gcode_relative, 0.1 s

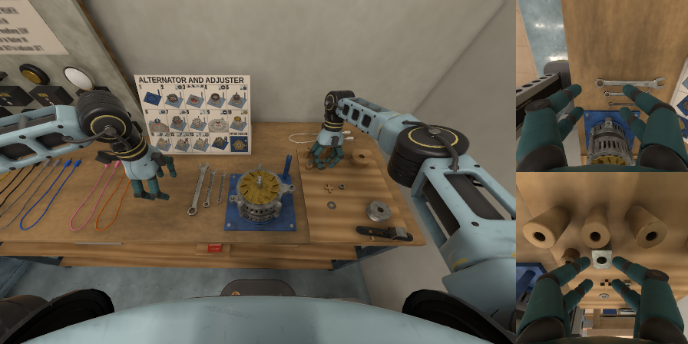R 553 -251 42, -34 0 -94, 0 -100 0, 28, tips 18 -23 131, 19 21 130, -19 22 130, -19 -21 131. L 379 259 164, 1 0 -100, 100 0 1, 55, tips 19 35 132, 19 -36 131, -19 -35 131, -19 35 131. Base. Head 0 54. Camera 127 1 577, 58 0 -82, 0 -100 0

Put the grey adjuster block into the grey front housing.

T1 G91 G1 X0.2 Y0.0 Z-2.4 A0.0 B0.0 C0.0 S32.7
T2 G91 G1 X0.0 Y0.0 Z0.0 A0.0 B0.0 C0.0 S54.6
